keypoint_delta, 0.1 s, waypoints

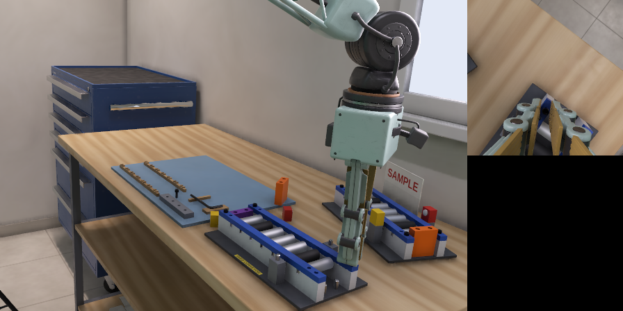R 217 350 704, 0 100 0, -47 0 -88, 15. Base. Camera 429, 2 27 96, 100 -6 0

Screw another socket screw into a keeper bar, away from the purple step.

R500499500488500504511500496 B500500500
